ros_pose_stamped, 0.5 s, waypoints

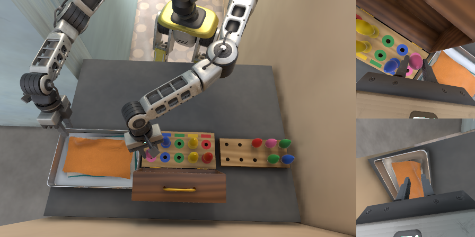R 660 -216 889, 31 10 -95, -89 -31 -32, 28. L 631 101 886, 24 20 -95, 63 -78 -1, 34. Base. Camera 730 227 1561, -35 -11 -93, -35 94 2
right_pose: {position: {x: 0.6603, y: -0.2156, z: 0.8887}, orientation: {x: -0.805, y: 0.571, z: -0.097, w: 0.132}}
right_gripper: {position: 0.0284}
left_pose: {position: {x: 0.6307, y: 0.1009, z: 0.8855}, orientation: {x: -0.931, y: -0.331, z: -0.146, w: 0.056}}
left_gripper: {position: 0.0335}
base: {forward: 0.0000, left: 0.0000, turn_left: 0.000}

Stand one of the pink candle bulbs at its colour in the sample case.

right_pose: {position: {x: 0.6603, y: -0.2156, z: 0.8889}, orientation: {x: -0.805, y: 0.571, z: -0.097, w: 0.132}}
left_pose: {position: {x: 0.6330, y: 0.0983, z: 0.8778}, orientation: {x: -0.931, y: -0.330, z: -0.147, w: 0.054}}
left_gripper: {position: 0.0314}
base: {forward: 0.0000, left: 0.0001, turn_left: 0.000}
